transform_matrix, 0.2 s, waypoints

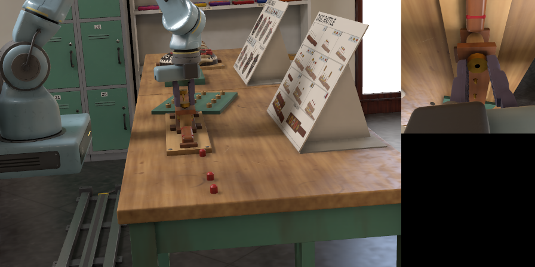R 451 -47 90, 0 0 -100, -98 -18 0, 23. Base. Camera 386 -1626 405, 5 97 -25, 100 -7 -6
matrix: 0.181 -0.984 0.000 0.451 -0.984 -0.181 0.000 -0.047 0.000 0.000 -1.000 0.090; gripper: 0.023
base: 0.000 0.000 0.000

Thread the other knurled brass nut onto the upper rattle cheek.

matrix: -0.330 -0.944 0.000 0.450 -0.944 0.330 0.000 -0.052 0.000 0.000 -1.000 0.089; gripper: 0.000
